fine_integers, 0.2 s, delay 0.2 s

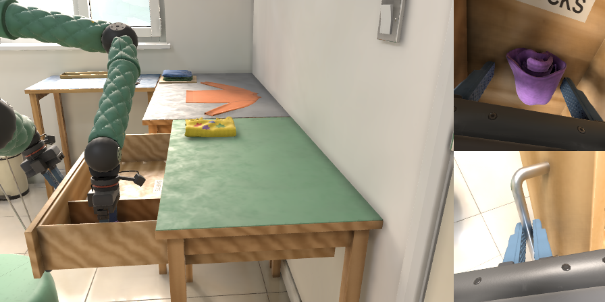R 424 -127 692, 44 0 -90, 90 2 44, 12. L 616 -356 665, 0 -11 -99, 4 -99 11, 97. Base. Camera 856 -1258 1220, 7 93 -35, 100 -7 0
42366,-12714,69223,19512,19863,4553,1174,61609,-35580,66515,30291,636,13,9667,0,0,0

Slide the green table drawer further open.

42434,-12632,69135,19559,19841,4592,36,61452,-35701,70060,30592,517,6,9667,-5,8,2
